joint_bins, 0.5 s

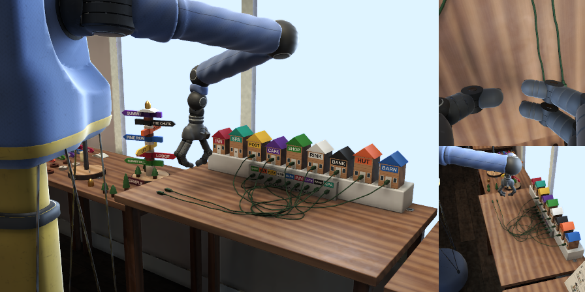R joints 80 44 -105 103 -69 -8 6, 692 -238 102, -4 6 -100, -78 62 7, 20, tips 0 -22 159, 15 21 160, -15 21 160. Torso joints 887. Base. Camera -1039 -843 649, 93 27 -25, 28 -96 0

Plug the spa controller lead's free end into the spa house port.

112 105 122 127 136 116 82 34 128 128 128 128 128 128 128 128 128 129 128 128 128
